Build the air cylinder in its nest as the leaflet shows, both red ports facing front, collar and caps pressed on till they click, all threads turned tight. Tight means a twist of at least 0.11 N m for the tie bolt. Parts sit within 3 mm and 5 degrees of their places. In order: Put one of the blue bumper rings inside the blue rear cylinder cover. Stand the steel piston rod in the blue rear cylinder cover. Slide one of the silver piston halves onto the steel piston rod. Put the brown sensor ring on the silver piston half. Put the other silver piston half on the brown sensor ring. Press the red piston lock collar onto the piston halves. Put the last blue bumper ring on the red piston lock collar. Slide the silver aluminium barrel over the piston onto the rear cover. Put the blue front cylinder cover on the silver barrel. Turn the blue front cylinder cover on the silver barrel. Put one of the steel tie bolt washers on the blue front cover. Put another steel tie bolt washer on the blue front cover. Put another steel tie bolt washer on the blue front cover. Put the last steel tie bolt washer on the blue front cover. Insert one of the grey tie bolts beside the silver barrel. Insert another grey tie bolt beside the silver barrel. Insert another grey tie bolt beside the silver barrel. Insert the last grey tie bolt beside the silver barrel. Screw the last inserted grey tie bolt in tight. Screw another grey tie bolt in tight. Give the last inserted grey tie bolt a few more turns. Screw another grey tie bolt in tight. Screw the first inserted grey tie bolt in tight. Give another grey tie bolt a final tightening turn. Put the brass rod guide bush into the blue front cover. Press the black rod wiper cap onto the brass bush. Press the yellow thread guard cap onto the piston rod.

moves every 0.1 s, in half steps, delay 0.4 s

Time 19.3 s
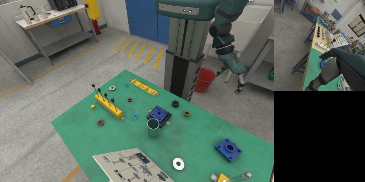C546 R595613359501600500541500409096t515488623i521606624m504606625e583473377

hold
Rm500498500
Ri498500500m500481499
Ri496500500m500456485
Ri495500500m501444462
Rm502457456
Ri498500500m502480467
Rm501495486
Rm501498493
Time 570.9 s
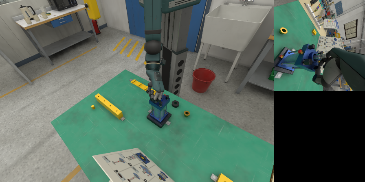C546 R507621347460590483538500408004t517532607i518559608m506544574e517489409

Rm500500497
Rt503524485i505476482m500500497
Rm500500497
Rm500500497
Rm500500497
hold
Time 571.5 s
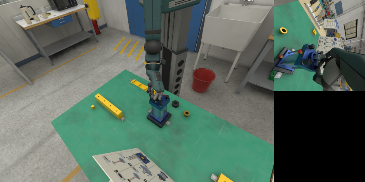C546 R507621347460590483538500408002t518534606i519558608m506544571e517489409

R500500500502504496500m500500497
R500500500504510490500
R500500500504512488500
R500500500504514488500m500501498
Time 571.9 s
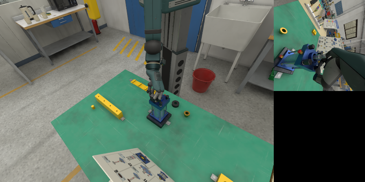C546 R507621347460590483538500408002t518534606i519558609m506544567e517489409

R498500500502514488500
R498500502502514488500
R498500502502514488500
R498500500502514488500
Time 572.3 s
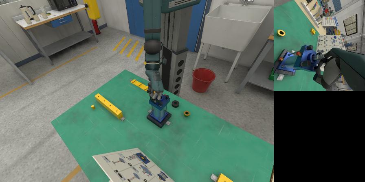C546 R507621347465593489532500405002t517534607i519558609m506544564e517488410

R498502500502514488500
R498502502502516488500
R498502502502516488500
R498502500502514488500
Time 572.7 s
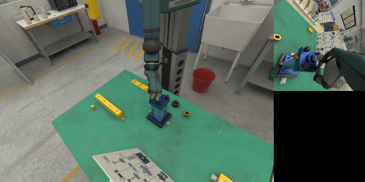C546 R507621347473596494521500402002t517534607i519558609m506545563e516488410

R498502502500514490500
R498502502500516488500
R498502502500516488500
R498502502500516490500
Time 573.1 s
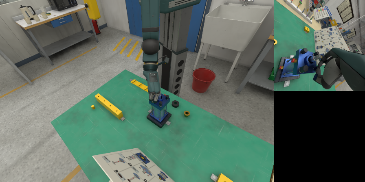C546 R507621347481598498510500401002t516534607i519558609m506545563e515487410

R498502502500514490500
R498502502500512492500
Rt505524483
hold
